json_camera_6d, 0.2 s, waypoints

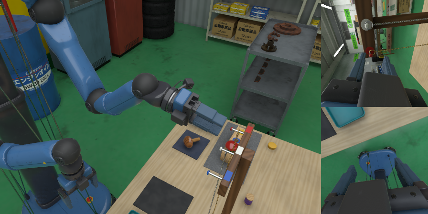R -269 296 848, -1 76 65, -66 48 -58, 94. L 147 46 630, 85 47 -26, -2 51 86, 42. Base. Camera 958, 1 -76 -65
{"right": {"position": [-0.269, 0.296, 0.848], "rotation": [0.754, 0.432, -0.494, -0.656, 0.482, -0.580], "gripper": 0.094}, "left": {"position": [0.147, 0.046, 0.630], "rotation": [-0.532, 0.721, -0.444, -0.020, 0.513, 0.858], "gripper": 0.042}, "base": [0.000, 0.000, 0.000]}

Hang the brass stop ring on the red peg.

{"right": {"position": [-0.270, 0.295, 0.848], "rotation": [0.754, 0.432, -0.495, -0.656, 0.482, -0.580], "gripper": 0.094}, "left": {"position": [0.111, 0.031, 0.647], "rotation": [-0.531, 0.722, -0.444, -0.020, 0.513, 0.858], "gripper": 0.072}, "base": [0.000, 0.000, 0.000]}
